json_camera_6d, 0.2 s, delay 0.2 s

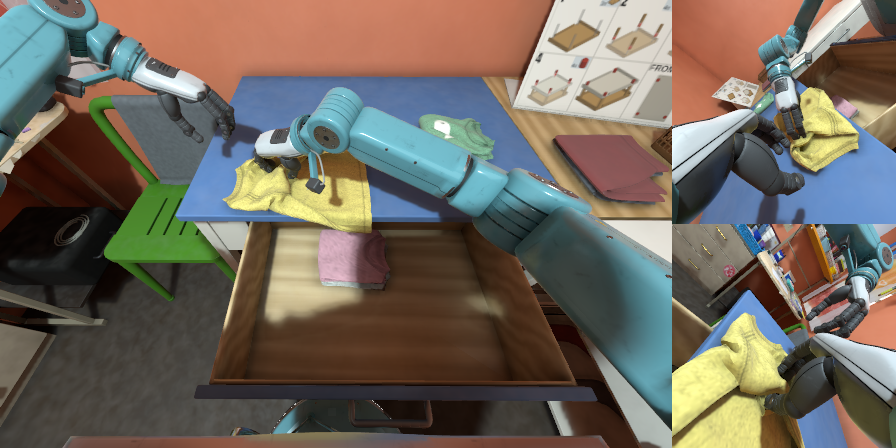R -122 -118 532, -10 27 96, -94 -35 0, 35, tips 15 22 124, 21 72 126, 4 71 126. L -248 -179 484, 14 56 82, -99 13 8, 42, tips 15 -18 124, 22 -76 125, 4 -76 126. Base. Head 0 55. Camera 1180, 0 -57 -82
{"right": {"position": [-0.122, -0.118, 0.532], "rotation": [-0.336, 0.895, -0.292, -0.936, -0.352, -0.002], "gripper": 0.035, "thumb": [0.015, 0.022, 0.124], "index": [0.021, 0.072, 0.126], "middle": [0.004, 0.071, 0.126]}, "left": {"position": [-0.248, -0.179, 0.484], "rotation": [0.063, 0.818, -0.572, -0.988, 0.131, 0.080], "gripper": 0.042, "thumb": [0.015, -0.018, 0.124], "index": [0.022, -0.076, 0.125], "middle": [0.004, -0.076, 0.126]}, "base": [0.000, 0.000, 0.000], "head": [-0.001, 0.959]}

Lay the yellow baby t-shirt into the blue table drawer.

{"right": {"position": [-0.121, -0.131, 0.524], "rotation": [-0.336, 0.896, -0.290, -0.936, -0.352, -0.003], "gripper": 0.039, "thumb": [0.015, 0.020, 0.124], "index": [0.021, 0.073, 0.125], "middle": [0.004, 0.074, 0.126]}, "left": {"position": [-0.248, -0.179, 0.484], "rotation": [0.063, 0.818, -0.572, -0.988, 0.131, 0.080], "gripper": 0.043, "thumb": [0.015, -0.018, 0.124], "index": [0.021, -0.076, 0.125], "middle": [0.004, -0.076, 0.126]}, "base": [0.000, 0.000, 0.000], "head": [-0.002, 0.958]}
